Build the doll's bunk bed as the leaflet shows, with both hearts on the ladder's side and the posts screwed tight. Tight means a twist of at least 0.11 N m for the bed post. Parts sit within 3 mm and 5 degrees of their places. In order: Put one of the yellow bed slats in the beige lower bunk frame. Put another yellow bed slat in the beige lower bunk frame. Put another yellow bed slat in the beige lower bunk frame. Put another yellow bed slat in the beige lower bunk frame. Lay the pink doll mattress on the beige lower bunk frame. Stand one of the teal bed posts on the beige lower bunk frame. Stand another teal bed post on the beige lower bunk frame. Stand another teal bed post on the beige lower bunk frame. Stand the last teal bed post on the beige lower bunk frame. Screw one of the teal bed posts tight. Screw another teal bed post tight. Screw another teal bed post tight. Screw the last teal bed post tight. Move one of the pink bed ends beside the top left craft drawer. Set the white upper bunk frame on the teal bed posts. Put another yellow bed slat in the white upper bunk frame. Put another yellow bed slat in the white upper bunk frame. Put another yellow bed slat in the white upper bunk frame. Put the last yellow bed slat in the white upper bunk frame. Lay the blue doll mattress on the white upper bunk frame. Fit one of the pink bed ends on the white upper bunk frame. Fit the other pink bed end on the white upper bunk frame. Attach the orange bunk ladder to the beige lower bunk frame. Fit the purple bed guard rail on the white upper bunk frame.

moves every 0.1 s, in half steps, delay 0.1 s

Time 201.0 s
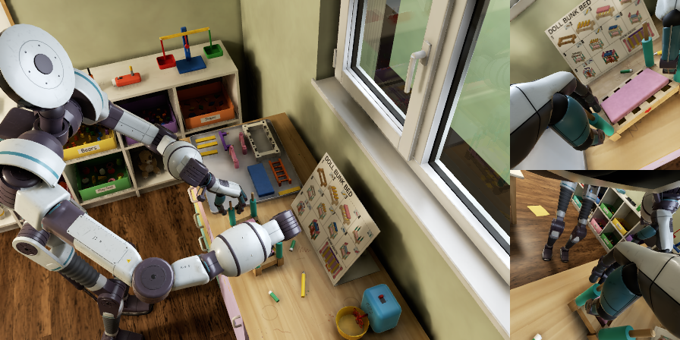C546 R481860496500600501416499555035t521531653i533586654m508586654e412795433 L458860550499600498406499465035t521470653i534414655m509414654e379844635

R500500500496482501500
R500500500
L500500500
hold
R500500498t500503500i500498500m501498500 L501500498t500497500i500503500m500502500
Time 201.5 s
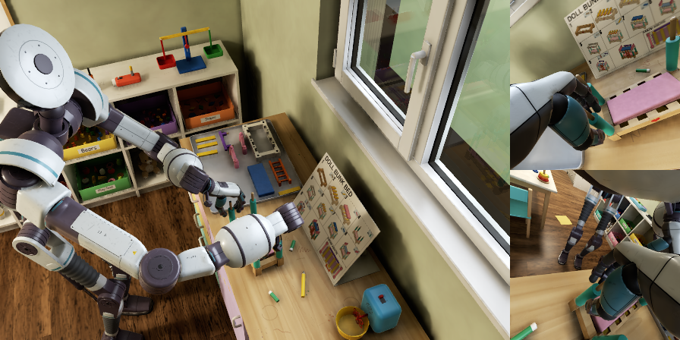C546 R481860496499600499408499539035t521531653i533586654m508586654e415794438 L457860550500600500414500449035t521470653i534414655m509414654e380846628

R501500496t500505500i500494500m501494500 L501500496500500502500t500495500i500506500m500506500
Rt500505500i500491500m500491500 L503498495m500509500
R501500496t500504500i500495500m500496500 Lt500496500i500506500m500505500
Rt500504500i500495500m500495500 Lt500496500i500505500m500505500
Rt500504500 Lt500496500
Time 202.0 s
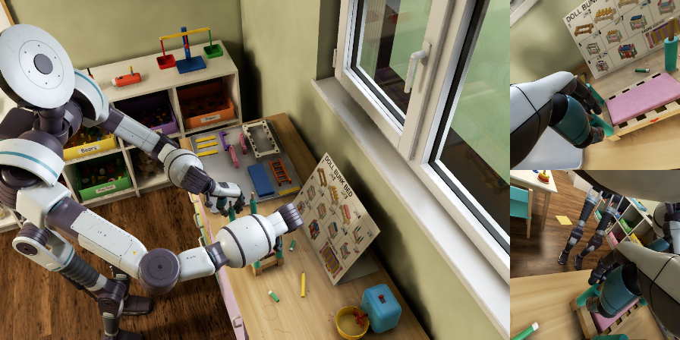C546 R481860495499600499408499539022t521536653i533578655m509579654e415794438 L458860549499600501414500449023t521465653i534420655m509422654e381846627

Rt500501500i500499500m500499500 Lt500496500
Rt501510497i499496498m499496498 Lt501494499i499503499m499503499
R500500500500506500500t502518494i499492497m499492496 L500502500500506500500t501488496i499506498m499506497
R500500500500524500500t502519493i499492497 L500502500500524500500t501488496i499506498
R500498500500546500500t501517495i499492498m500492497e477510466 L500500500500546500500t501489497i499506499m500507498
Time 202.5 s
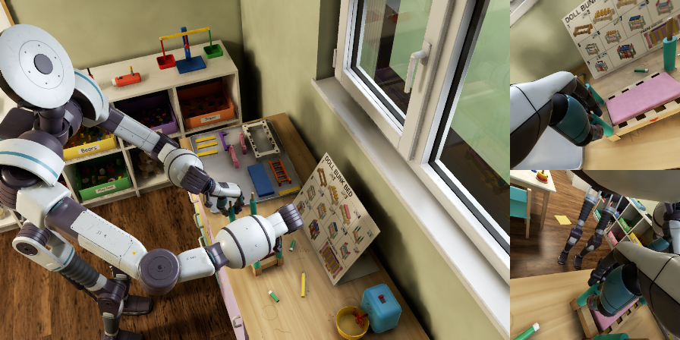C546 R482860495499600499409499541015t522540653i533575654m509577654e414794438 L458860549499600501413500451016t521461653i534425654m509424654e381846628

R498498500500570500500 L500500500500570500500t501488497i499506499m500507498
R498498500502588500500t501519494i498491497m500491497 L500500502500586500500t501486496i499507498e495448608
R498498500502596500500 L499500502498594500500i499506498m500507497
R500498498502596500500t502518494m499493497e429520419 L499500502496596501500t500488497i499504499m500506498
R500498498501596498500t502517495i499493498 L499502502496598501500t500489497m500505498
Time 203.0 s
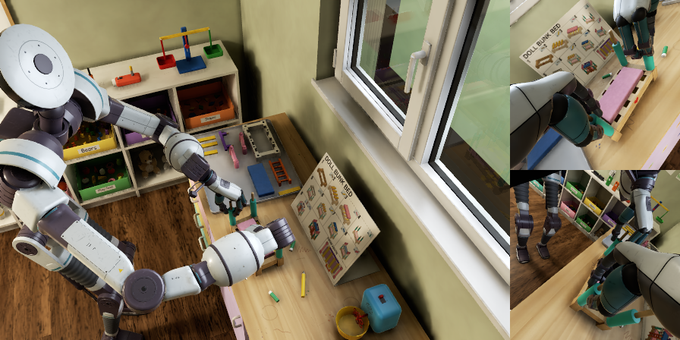C546 R481860495498600498454501589015t521540653i533574654m509576654e405798425 L458860549499600503401499514015t522461653i534427654m509425654e380837648

R498496499503596497500t502516495 L500500502496598501500t500490498i499503499
R498496499503596497500i499493498e424508426 L500502502496596501500t500492498m500504499
R498498499503594497500t502515496m500493498 L500502502497594503500
R498496500503590497500e435514452 L502502501497592503500t499493498i500502499m500503499
R499496502503588497500e433552479 L502502501497590503500t499494499
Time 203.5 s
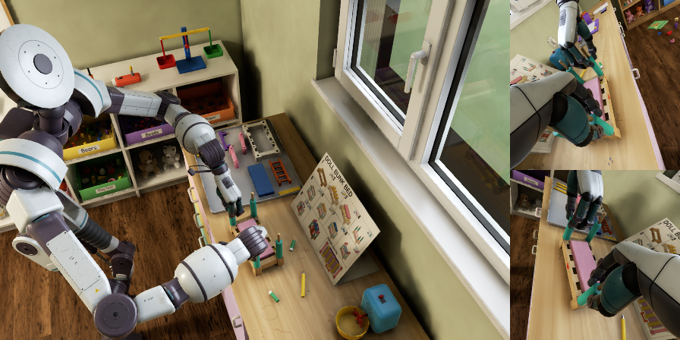C546 R481860495497600499533502594015t521540653i534575654m508576654e388801408 L458860550500600503443498582016t522462653i533426654m509424654e384819666

R500496502501588498500t502513496i499494498m500494497e430590509 L502502501497590503500
R500498500500592498500t502511497i499495499m500495498e433612537 L502502500499590502500t499492498
R500498500500594498500t502510497e447598546 L504502499499592502500t499493498
R500496500499596496500 L504504499500594502500
R500496500497596497500t501509497m500496498 L503504497500596502500t499494498
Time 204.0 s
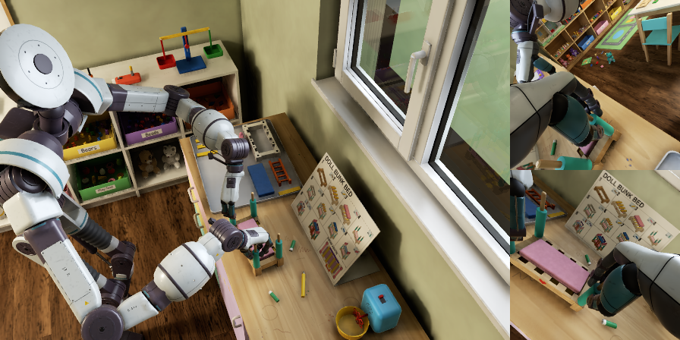C546 R481861495497600501590502544015t521540653i534575655m508577654e373820410 L458860550501600501517499599016t522462653i534426654m509425654e396810663

R502496500498596499500i499496498 L503502497500598502500t499493498
R502498501498596499500t501508498 L501502498501598504500t499492498i499503499
R502498501496594499500t501510497i499496498e526548588 L501502498502594501500t499490497i499504499m500504498
R500496502496578501500t501513496i499494498m500494498 L501502498502578501500t499489497i499505499m500505498
R500496502496558501500t502516496i499492498m500492498 L501502498504558501500
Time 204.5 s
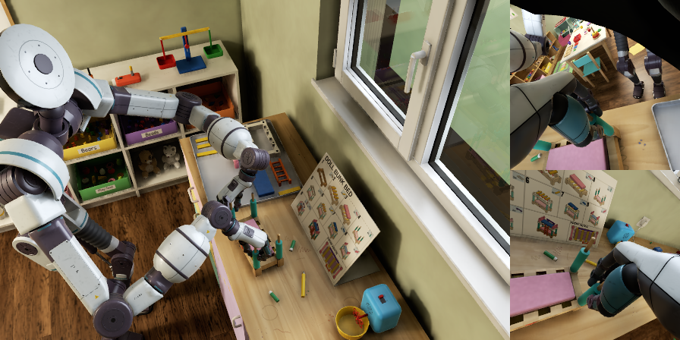C546 R481861495499600502594502466016t521540652i534575654m508577654e372834427 L458860550500600499583500556016t522461653i534425654m509425654e411807646

R500496500496534501500t502517495m500492497 L500502498502532501500
L500502498502514500500
Rt502514496
R500498500t502512497i498494498m500494498
Rt502510497i498495498
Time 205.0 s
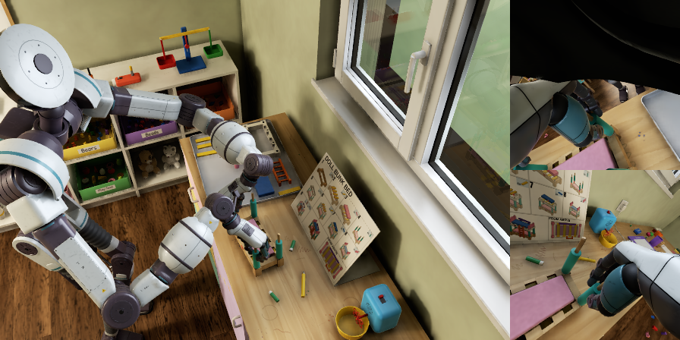C546 R481860495499600500585501448015t521540653i534575654m509577654e376838436 L458860550500600500592500538015t522461653i534426654m509424654e416806639

R500498500t501505499i499497499m500497499 Lt499495499i500502499m500502499
R500496500t500501500i501500500m500499500 L500500500t500499500i500500501m500501500
Rt500500499m500501500 Lt500501500i500499500m500499500
Rt500500499i500501500
Rt500500499m500501500 Lt500501500i500499500m500499500
Rt500499500i500502500m500501499 Lt500501500i500498500m500499500
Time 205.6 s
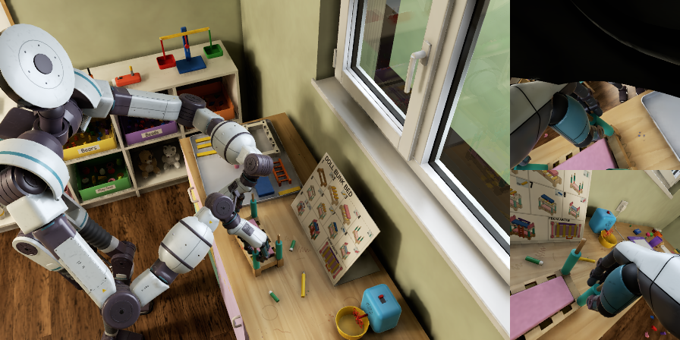C546 R481860495499600500585501448018t521538653i534575654m509578655e376838436 L458860550500600500592500538019t522463653i534424655m509423654e416805639

Rt500495500i500505500m500505499 Lt500505500i500494500m500494500
Rt500491500i500509500m500509499 Lt500509500i500491500m500490500
Rt500493501m500507500 Lt500506500
Rm500503501 Lm500496500
hold
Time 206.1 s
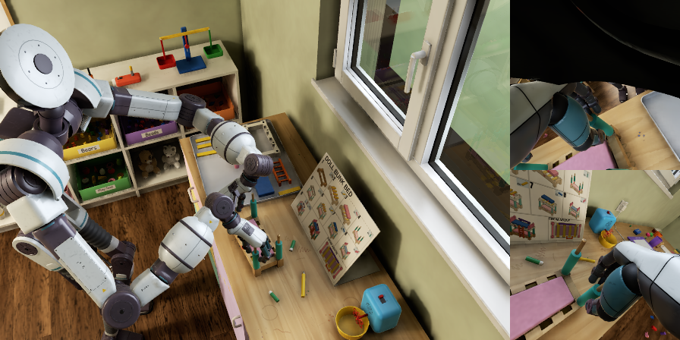C546 R481860495499600500585501448035t521530653i534584654m509587654e376838436 L458860550500600500592500538035t521470653i534415655m509413654e416806639

Lm500501500
Rt501501500
hold
R500500500500488500500 L500500500500490500500
R500500500500470500500 L500500500500470500500
R500500498500444500500e482472434 L500500502500442500500
R498500499500418500500 L499500502500416500500
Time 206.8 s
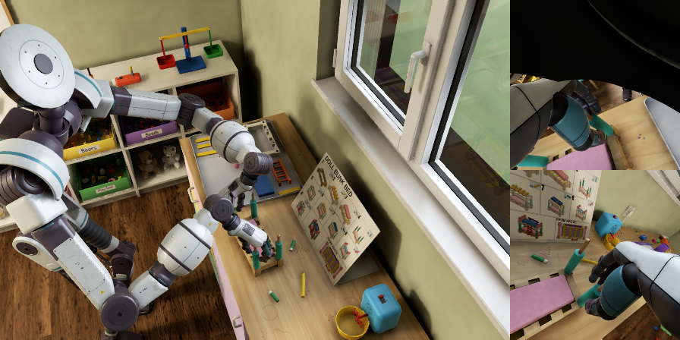C546 R481860495498600499591501459035t521531653i534585654m509586655e375837433 L459860550500600501587500550036t521470653i534415655m509414654e415806641

R498498499502400500500 L499500502500400500500e437516581
R498498500504394499500 L498500500498394500500
R500498498504396499500 L499498502498396499500
R501500498504402499500 L499500502498402499500
R501500498504406501500 L498498500497406497500
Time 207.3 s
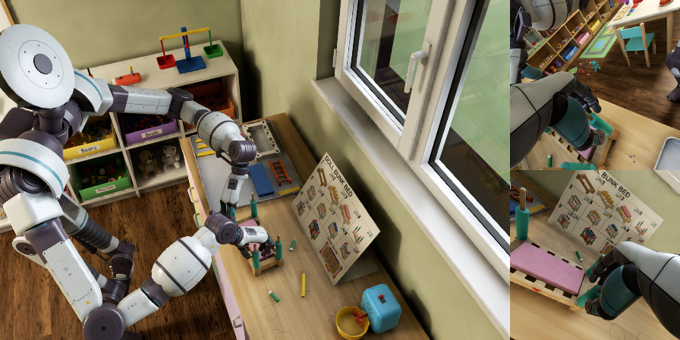C546 R481860495499600498591502541035t521531653i534585654m509586655e372824414 L458861550499600502520498598036t521470653i534415655m509414654e401810658

R503500497504410501500 L498498500497408497500
R503500497502410501500 L498500500497410497500
R502500500502412501500 L498500499497412497500
R502500501502412501500 L498500499498412499500
R502502500501408504500 L500498498500408498500
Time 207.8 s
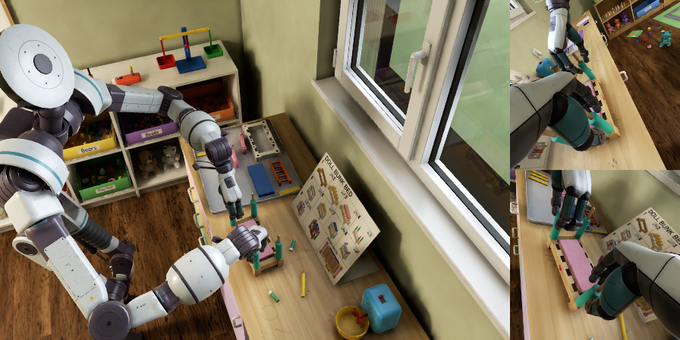C546 R481860495499600499536501593035t521531653i534585654m509586655e380813410 L458861550499600501446498584036t521470653i534415655m509414654e388814667

R502502501501400504500 L500498498501402498500
R502502501500396502500 L500498498501396498500
R503500503499394502500 L499500496501394498500
R501500504497392503500 L501498498503392497500e501576393
R503498503497392503500 L500500498503392497500
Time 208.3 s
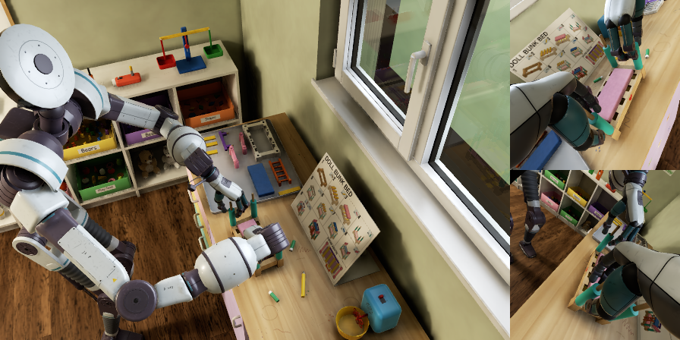C546 R481860495500600500453500588035t521531653i534585654m509586655e398808424 L458861550498600499401498514035t521470653i534415655m509414654e381831655

R502500501497402503500e571454571 L500498498506402499500
R500500502497422503500e559446547 L497502497506422499500
R498498500497446503500e541448525 L499498496506448499500
L500498498504474499500
R498498500498492500500
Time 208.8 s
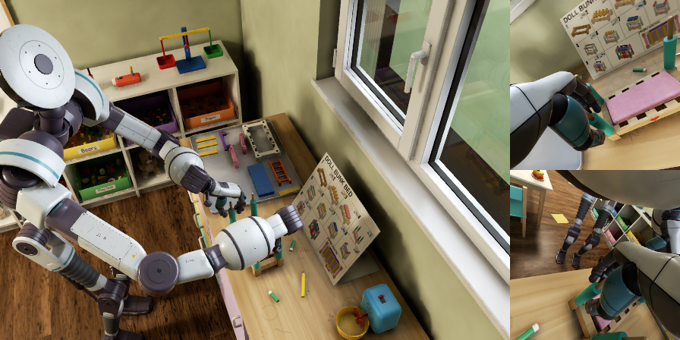C546 R482860495499600500408499540034t521531653i534585654m509586655e413797438 L458860549499600500414499449035t521470653i534415655m509414654e382844631

hold
hold
R501502496t500502500i500499500m500498500e501492498 L501502498t500499500i500503499m500501500
R499502494t500505500i500496500m500495500e502488493 L503502495t500495500i500507499m500505500
R499500494t500505500i500492500m500495500e502488493 Lt500492500m500508500
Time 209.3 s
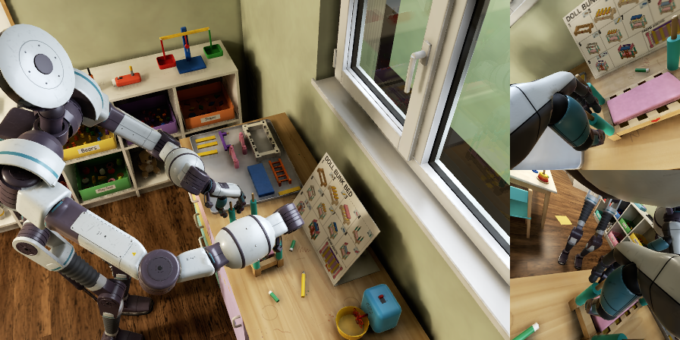C546 R481860495499600499408499539033t522531653i534585654m509585655e414795438 L458860549499600501414500448034t521470653i534416655m509415654e383845629

Rt500505500i500496500m500494500 Lt500491500m500505500
Rt500504500i500495500m500494500 L500500500t500496500i499504500m500505500
Rt500504500i500496500e504490499 Lt500497500m500504500
Rt500503499i499498500m500498499 Lt500498499i499500500m500502499
R502500500500502500500t501513496i499495498m500495497 L500500500500502500500t501487496i499504498m499505497
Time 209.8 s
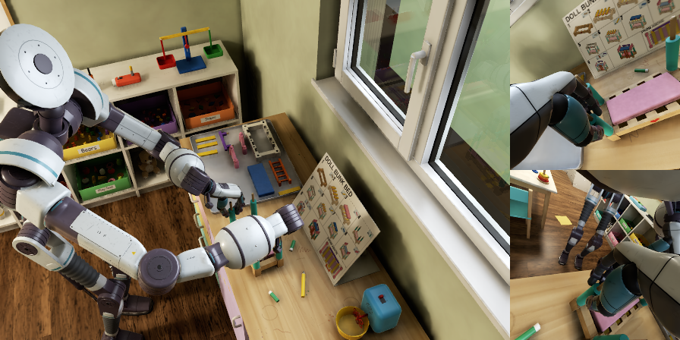C546 R481860494499600499408499539019t522537654i534577655m509577655e414793437 L458860549499600501414500448019t522463653i533423654m509423655e383845628

R500502500500518502500t502520494i498492497m500491496 L500502500500518500500t502476492i499509497m499510495
R500500500500538500500t501518495 L500500500500538500500t502476492i499510497m499511496
R498498499500564500500t501517495i499492498e465516449 L500498502500564500500t503475491i499510497m499512495e499466582
R498498499502584500500t501518494i499491497m499490496 L500498502500582500500t502476491
R498498499502594500500t501518494m499491496 L500498502498594500500t502476492i498510497m500513495e495438614
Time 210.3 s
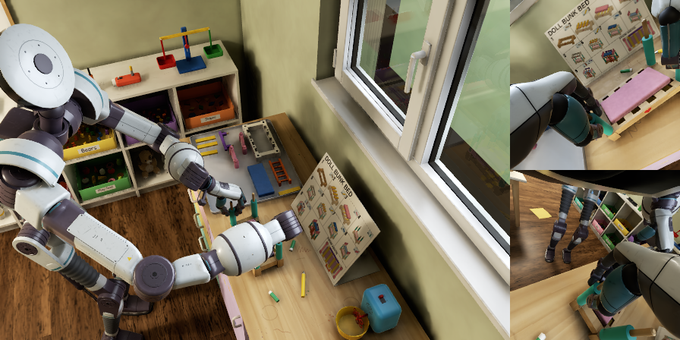C546 R481860494498600498424500565015t522540653i534576654m509576654e411794432 L458861549499600502403500477014t522459652i534425653m508423654e383841637

R500498498502596500500t501516495i499493498m499492497e426536423 L498498500496596501500t502478492
R500498498501596498500t501515495m499493497 L500498500496596501500t502479493i498509498m500512496
R498500499503596497500t502514496i499494499 L498502500496596501500t501481494i499508498m499511496
R498496500503596497500i499495499m500494498e422510426 L500500502496596501500t500483495i499507498m500509497
R496498501503594497500t502513496 L500500502496596501500t500485495i499505498m500508497
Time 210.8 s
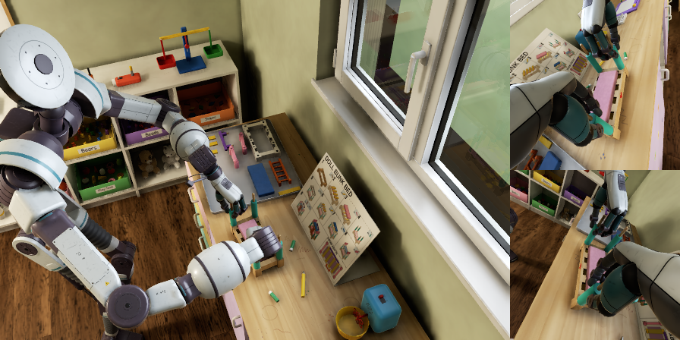C546 R481861494498600498496502600015t521540653i534575654m508576654e395801414 L458861549500600503417499555014t522459652i533426654m508424654e383826660

R497496503503592497500 L502502501497594503500t500487496i499504498m500507497
R497498503503588497500t501511497i499496498m500495498e433540471 L502502501497590503500t500489497i499503499m500506498
R499496502503588497500t501510497e431580502 L502502501497588503500
R499498502501590498500i499497499e430614533 L502502500499590502500t500486496i499504499m500506498
R498498500500594498500e443606545 L502502500499594502500
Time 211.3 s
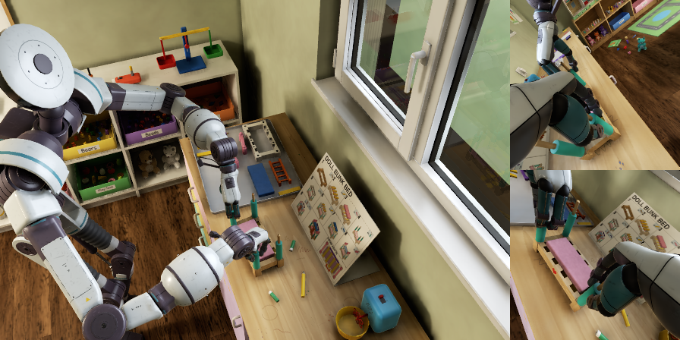C546 R481861494497600500568501574015t521539653i534575654m509576654e379808405 L458861550501600501480499598015t522460653i533425654m509424654e391811667

R500498500498596499500t502513497i499495499m500494498 L503502497499596504500t499487496
R500496502498596499500 L503502497501596504500
R501496504498596499500 L501502498500596502500
R500498502498596499500t502511497m500495498 L501502498500596502500
R500498502496596499500t501509497i499496498m500496498 L501504496502596501500
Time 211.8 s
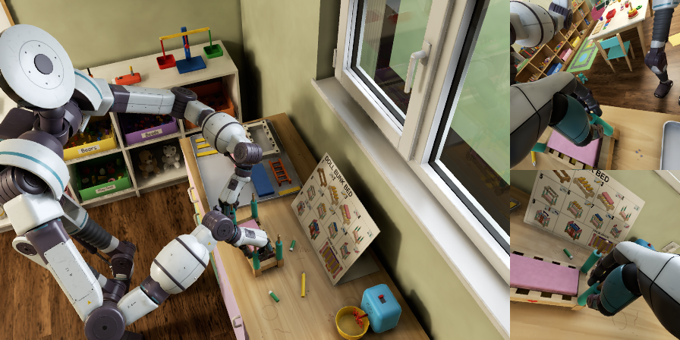C546 R480861494498600502600502501015t521540653i534575654m509577654e370829417 L459861550501600499557500582015t522460653i533425654m509424654e406807655

R500498502496584499500t501507498i499497499 L501504496502584501500
R500498502496564499500t501507498i499498499e525526570 L499502496502566501500
R500496502496540501500t502508498i499497499 L499502496502540501500
R500496502t502510497i499495499m499494498 L500502498504518501500
Rt502511497
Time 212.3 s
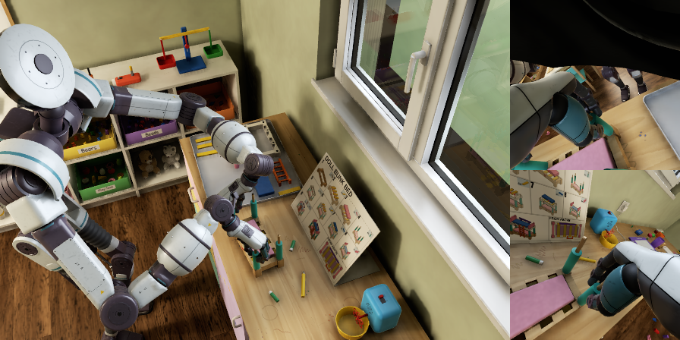C546 R481861494499600501585501448016t521540653i534576654m509577654e374838435 L459861549500600499592501539015t522460653i533425654m509424654e417804640

L500502498
Ri499495498
Rt501507498i499497499m500496499 Lt499491498i499503499m500504499
Rt500502500i500499500m500499500 Lt500498500i500501500m500501500
R500496500t500499500i500501500m500501500 Lt500501500i500499500m500499500
hold
Rt500499500i500501500m500501500 Lt500501500i500499500m500499500
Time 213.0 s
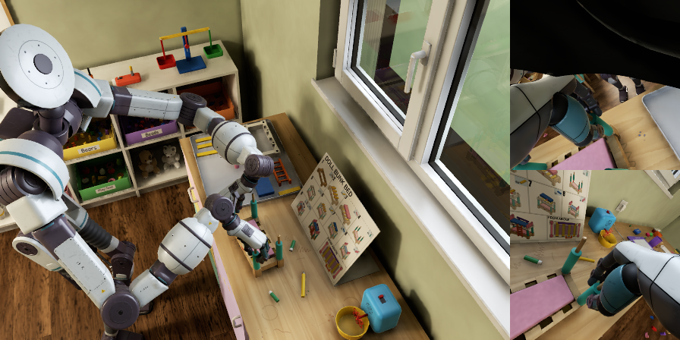C546 R481861494499600500585501448017t521539653i534577655m508578655e375838436 L459860549499600501592500539017t523461653i533424654m509423654e417804639

Rt500499500i500501500m500501499 L500500500i500499500m500499500
Rt500496500i500504500m500503499 Lt500503500i500496500m500496500
Rt500493500i500508500m500508499 Lt500508500i500492500m500492500
Lt499508500
Rm501504500 Lt499505500i500495501m500496500
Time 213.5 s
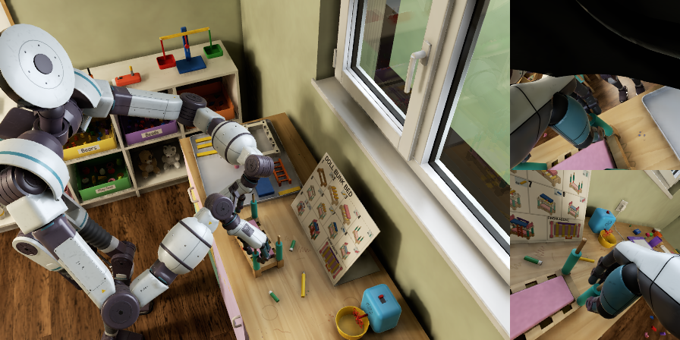C546 R481860494499600500585501448029t521534653i534583654m508584654e375838436 L459861549499600501592500539029t522467653i533418654m509416654e417804639

Rt500498500
hold
Rm500500501
hold
R500500500500494500500 L500500500500494500500i500499500
R500500500500476500500 L500500502500476500500
R500500500500452500500 L500500502500452500500
R500500498500424500500e476462417 L499500502500424500500e456512564
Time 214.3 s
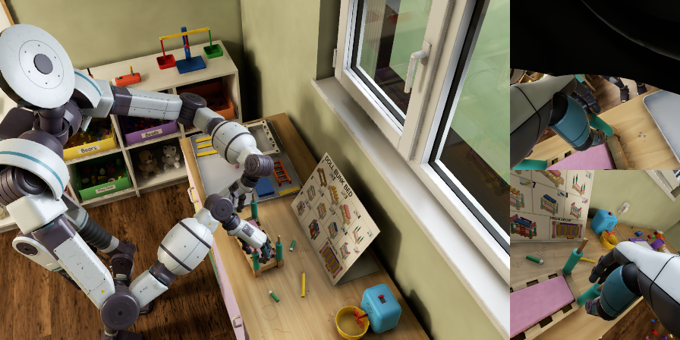C546 R481860494499600500588501453034t521531653i534585655m509586655e375837434 L459861549499600501590500544035t521470653i533414655m509414654e416805640

R500500498502404500500 L498500500498406499500
R499498496502396500500 L499500502498396499500
R500498498504396499500 L499500502498396499500
R500498498504400499500 L499500502498398499500
R501500498506404501500 L498500500498404499500e438504567
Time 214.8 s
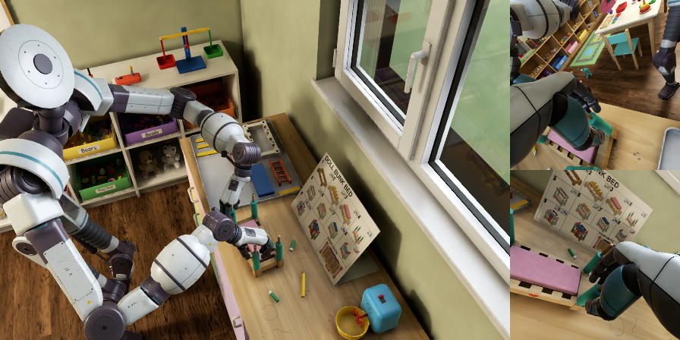C546 R480861494498600498596502528034t521531653i534586655m509586655e371825415 L459861549499600502533498594035t521470653i533414655m509414654e403808657

R501500498504408501500 L498500500498408499500
R504498499504410501500 L498500500497410497500
R504500499502412501500 L498500500497412497500
R504500501502412501500 L496500499497412497500
R504500499502410501500 L498498499500410498500
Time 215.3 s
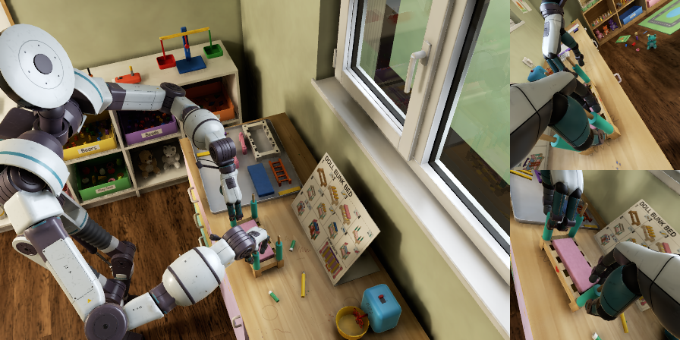C546 R481861494499600499547502588034t521531653i534586655m509586655e379814410 L459861549499600502456498590035t521470653i533414655m509414654e390811668

R504500501500404502500 L500500498501404498500
R502500501499396502500 L501500498501398498500
R503500503499392502500 L500500498501394498500
R503498503499392504500 L500500498501392498500
R503498503499394502500 L500500498503392497500e507576383
